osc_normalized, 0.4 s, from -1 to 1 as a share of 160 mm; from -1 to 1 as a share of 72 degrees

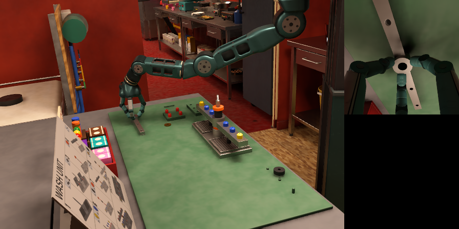R 723 12 919, 0 0 -100, -96 29 0, 28, tips 0 -23 152, 22 13 152, -16 9 151. Base. Camera 184 1394 1487, 24 -90 -37, -97 -22 -9

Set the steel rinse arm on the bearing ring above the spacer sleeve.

[-0.001, 0.000, 0.073, 0.000, 0.000, 0.000, 0.82, 0.000, -0.040, 0.022, 0.041, 0.023, 0.036, -0.044, 0.034, 0.040, 0.000, 0.000, 0.000]
